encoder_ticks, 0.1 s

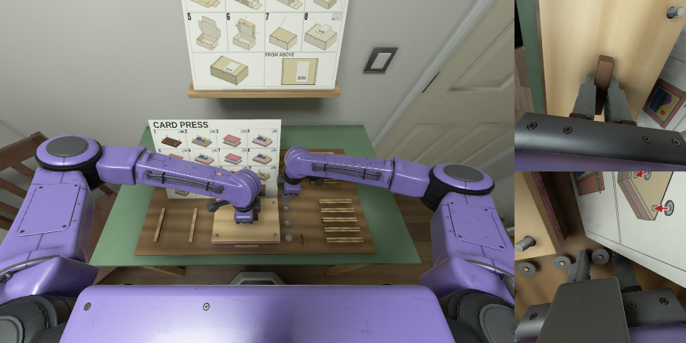R joints 74 38 79 102 -82 -82 0, 454 -108 29, 0 7 -100, 100 1 0, 34. L joints 87 28 70 120 -79 -87 30, 343 37 76, 0 0 -100, 100 1 0, 18. Torso joints 821. Base. Head 0 57. Camera 120 0 703, 54 0 -84, 0 -100 0
2895,2485,2946,3207,1114,1121,2045,34,3035,2362,2843,3408,1153,1062,2393,18,821,0,0,2048,2049,2700

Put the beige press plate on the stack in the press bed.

2895,2485,2946,3206,1114,1121,2045,0,3035,2361,2843,3408,1153,1062,2393,34,821,0,0,2048,2049,2700
